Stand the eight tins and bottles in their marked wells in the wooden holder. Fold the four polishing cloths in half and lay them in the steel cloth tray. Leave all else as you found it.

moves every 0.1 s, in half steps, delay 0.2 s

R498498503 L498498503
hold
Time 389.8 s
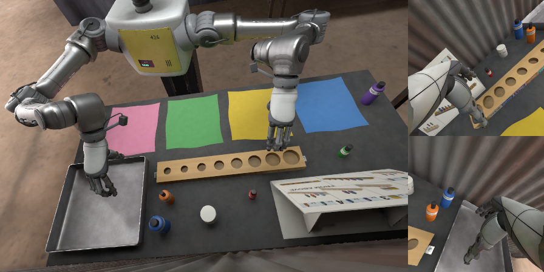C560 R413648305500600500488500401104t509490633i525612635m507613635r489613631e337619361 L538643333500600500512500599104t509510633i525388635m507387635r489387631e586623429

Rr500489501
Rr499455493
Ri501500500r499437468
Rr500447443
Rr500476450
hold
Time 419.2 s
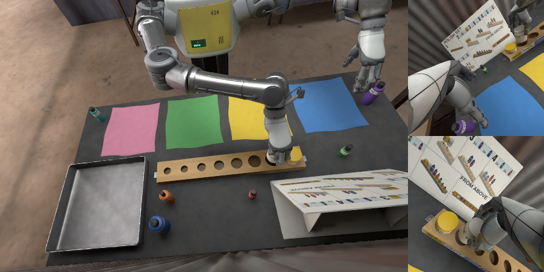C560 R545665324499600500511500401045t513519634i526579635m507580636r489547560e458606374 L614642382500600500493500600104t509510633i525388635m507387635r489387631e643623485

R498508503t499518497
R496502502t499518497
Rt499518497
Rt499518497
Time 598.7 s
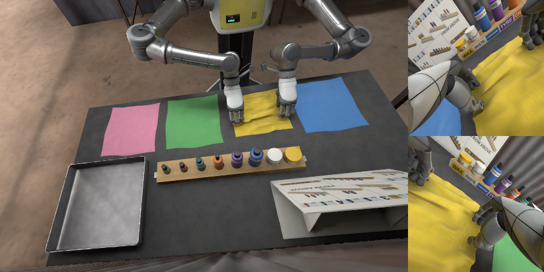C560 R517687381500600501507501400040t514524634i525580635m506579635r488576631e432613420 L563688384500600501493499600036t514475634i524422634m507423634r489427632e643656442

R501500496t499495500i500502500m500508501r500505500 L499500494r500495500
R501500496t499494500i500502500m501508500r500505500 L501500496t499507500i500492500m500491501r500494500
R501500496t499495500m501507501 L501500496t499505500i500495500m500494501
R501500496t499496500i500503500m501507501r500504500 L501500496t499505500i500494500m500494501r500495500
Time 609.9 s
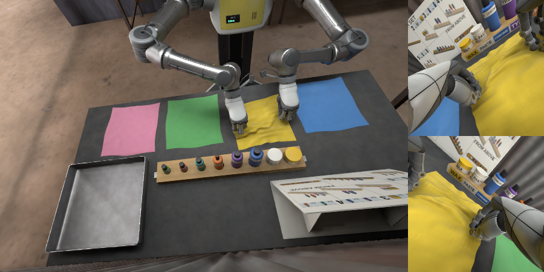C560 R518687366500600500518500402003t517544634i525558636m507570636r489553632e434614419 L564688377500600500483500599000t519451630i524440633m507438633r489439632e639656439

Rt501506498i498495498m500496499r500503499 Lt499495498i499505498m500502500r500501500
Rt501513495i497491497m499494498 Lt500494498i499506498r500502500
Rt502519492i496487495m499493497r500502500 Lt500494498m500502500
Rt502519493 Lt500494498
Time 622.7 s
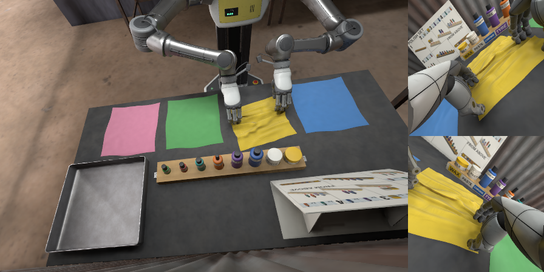C560 R515687382501600492507492401055t513518634i525588635m506589635r488589632e431614435 L561687395501600491493509599057t513484634i525410635m507411635r489411632e641657457

R498500523t499492500 L501502516t499505500
R497500525t499492500 L500500517t499506500i499500500
R499500526 L500500517t499507500i500499500
R500500524t499493500 L501500516
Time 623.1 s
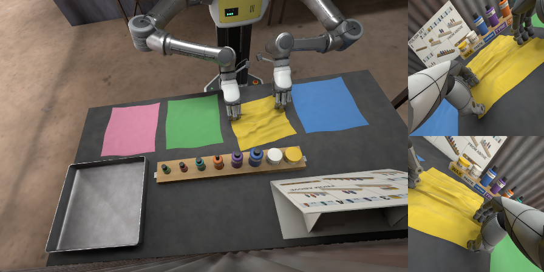C560 R515687387501600492507492401058t513515634i525588635m506589635r488589632e430614435 L562687398501600491493509599056t513484634i525412635m507411635r489411632e641658458

R498502523 L501500516t499506500e503498502
R500502524 L500500517e502498501
R500500524 L500500517e503500502
R499500526 L501502516
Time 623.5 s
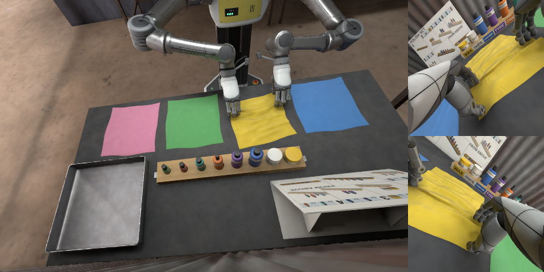C560 R514687391501600492507492401060t512513634i525588635m506589635r488589632e429613436 L562687401501600491493509599060t512487634i525411635m507411635r489411632e642658459

R499502526 L501502516
R500502524 L501500516
R500500524t499495501 L501500516
R500500524 L501500516
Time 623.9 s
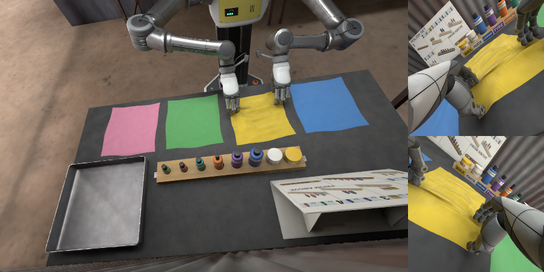C560 R514687396501600492507492401060t512513634i525589635m506589635r488589632e429613436 L562687403501600491493509599059t513486634i525411635m507411635r489411632e643658459

R498502523 L501500516
R499502526 L501500516
R499502526 L500500514
R500502524 L500500514
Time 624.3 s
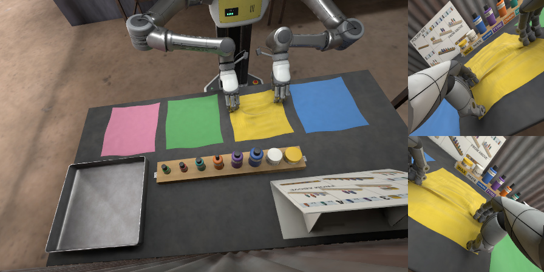C560 R514687400501600492507492401059t513514635i525589635m506589635r488589632e428613436 L562687406501600491493509599060t512487634i525411635m507411635r489411632e644659460

R498502523 L500500514
R499502519t499493499 L499500512
R499500512t499492499 L500498507
R501494506 L500492503
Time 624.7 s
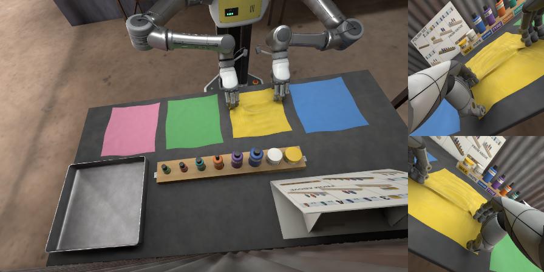C560 R514687405501600492507492401059t513514635i525589635m506589635r488589632e428613436 L562687409501600491494509599060t512487634i525411635m507411635r489411632e644660461

R499486502 L500484500
R498478499t500499500 L501478498t500499500i500501500r500501500
R501476496t501509500i500496500m500498500r500496500 L500476497t500492500i500503500m500501500r500505500
R501476488t500503500i500499500m500500499r500501500 L501476488502500501500t501487500i500506500m500503500r500506500
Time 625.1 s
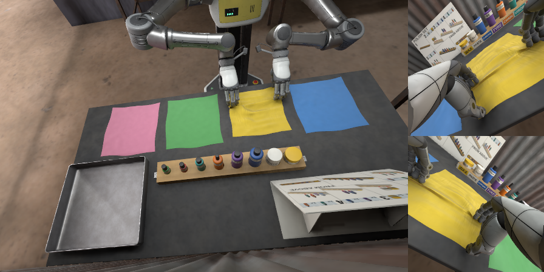C560 R514685405501600492507492401066t511507634i525589635m506589635r488589632e428612437 L562685409501600491493509599064t512491634i525411635m507411635r489411632e644659461

R502478480502500501500t500502500m500499500r500501500 L500476478t500498500i500499500m499500500r500499500
R502478472503500500500t500501500i500502500m500501500 L501478471503500500500m500499500
R502478470503500500500 L503480468504500501500e494472484
R501478467504500501500 L501478467504500501500e496474485
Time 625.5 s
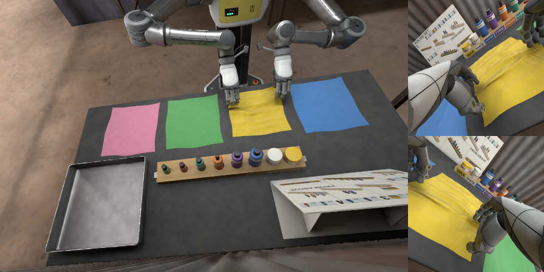C560 R514680402500600493507493401061t512511634i525587635m506588635r488589632e428609437 L562680405500600492493508599054t513483634i525414635m506412635r489414632e643656459

R503478468504500501500 L503478468504500501500
R505478469503500500500 L503478468503500500500
R503480471503500500500 L503480468503500500500
R500484478503500500500 L502484477
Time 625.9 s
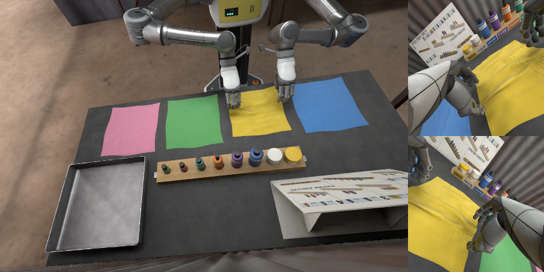C560 R515676394500600496507496400060t512513634i525588635m506589635r488589632e429607437 L563676398500600497493503600059t512487634i525411635m507411635r489411632e642651455

R500490486 L500488486502500501500
R500494493500500500500 L500492493
hold
hold
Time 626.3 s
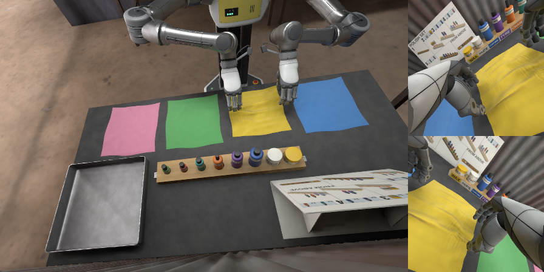C560 R515673390500600498507498400060t512513634i525588635m506589635r488589632e430606436 L563673393500600499493501600059t512487634i525411635m507411635r489411632e641648453

hold
R498504499t500501500i500499500r500498500 L500504503t500499500i500501500m500501500
R500510497t500506500i500497500m500498500r500496500 L500510500t500498500i500502500r500501500
R500518493t500502500i500499500m500499500r500499500 L500518497t500496500
R499526487t501503500i500496500m500495500r500497500 L498526496t500492500i500504500m500502500
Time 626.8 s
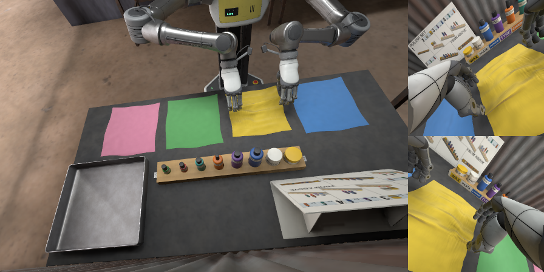C560 R515673389500600498507498400059t512513634i525588635m506589635r488589632e430606436 L563673393500600498493502600059t512487634i525411635m507411635r489411632e641648453

R499530487503500500500t500505500m500498500 L498532496t500501500i500501500m500501500r500501500
R501530491t500501500i500499500m500499500r500498500 L500532497t500502500
R501528496t500501500i500499500m500499500 L500528500
R500526500t500499500 L499526502i500499500
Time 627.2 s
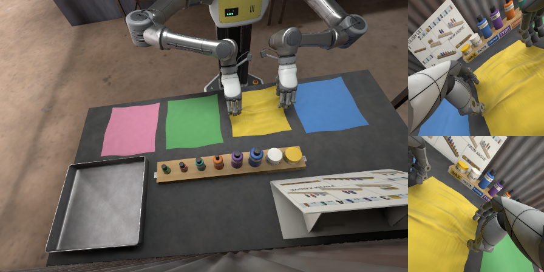C560 R515679387500600499507499400051t513517634i525584635m506585635r488585632e431609435 L563679391500600499493501600051t513481634i525415635m507413635r489412632e640651454

R499522502 L499522502
R499518502 L499518502
R499512502 L499514502
R500508503 L500510503e500500500
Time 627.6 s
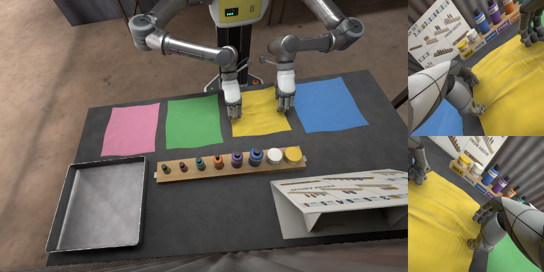C560 R515685386500600499507499400050t513518634i525583635m506584635r488584632e431613435 L563685391500600499493501600055t513485634i525414635m507413635r489413632e640655455

R500506503 L500504503
L500502503
hold
Lt500501500
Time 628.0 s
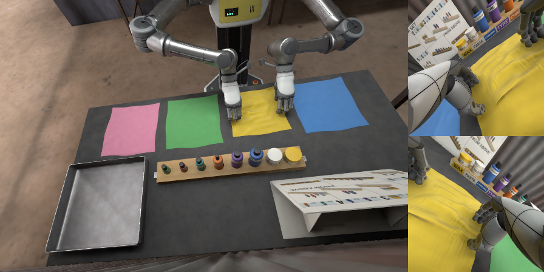C560 R515687386500600499507499400050t513518634i525583635m506584635r488584632e431614435 L563687391500600498493502600055t513485634i525413635m507413635r489413632e640655456

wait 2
Rt500503500i500496500m500497500r500496500 Lt500497500i500503500m500503500r500504500
Rt501504500i500495500m500495500r500494500 Lt501495500i500505500m500505500r500505500
Ri500495500 Lr500505500
Rt501504500i500495500m500495500r500494499 Li500505500m500505500r500505500
Rt501504500i500495500m500495500r500494500 Li500505500m500505500r500506500
